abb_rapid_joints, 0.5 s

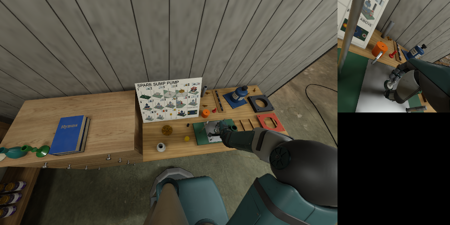R joints -59 40 122 -22 0, 309 452 893, 2 4 -100, 51 86 5, 33, tips 15 23 124, 24 70 125, 6 71 125. Torso joints 703. Base. Head 83 62. Camera -52 237 1635, 6 47 -88, 99 -12 0
MoveAbsJ [-59.4,40.2,121.7,-21.6,0.4], vmax, fine, tool0;
g_MoveTo 32.9;
Set_thumb [15.0,22.7,123.6];
Set_index [24.2,70.3,125.5];
Set_middle [6.4,70.9,125.1];
Set_torso [702.7];
Set_base [0.0,0.0,0.0];
Set_head [83.1,61.9];

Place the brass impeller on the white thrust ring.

MoveAbsJ [-59.8,32.5,123.2,-15.4,0.5], vmax, fine, tool0;
g_MoveTo 36.9;
Set_thumb [14.9,20.6,124.5];
Set_index [24.2,72.1,125.5];
Set_middle [6.4,72.7,125.1];
Set_base [0.1,0.0,0.0];
